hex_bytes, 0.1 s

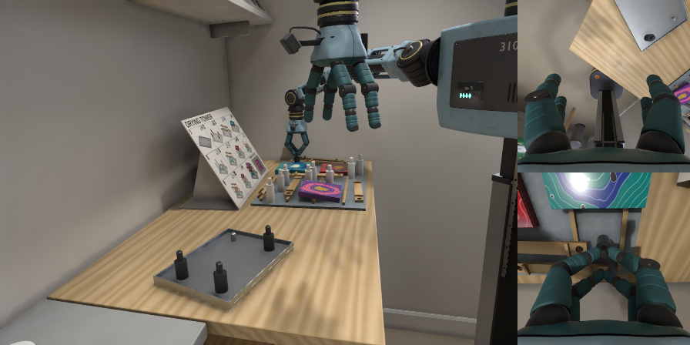R 142 310 1438, 0 100 0, -96 0 28, 6, tips 18 -10 130, 19 12 130, -19 6 128, -19 -6 128. L 122 70 563, 0 100 0, -34 0 94, 112, tips 19 66 131, 19 -66 131, -19 -66 131, -19 66 131. Base. Camera 372, -2 26 96, 100 6 0

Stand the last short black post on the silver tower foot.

821804768800800800FFF800800800800800800800800800800800800800800800800800800000800800800800800800800800800800800800800800800
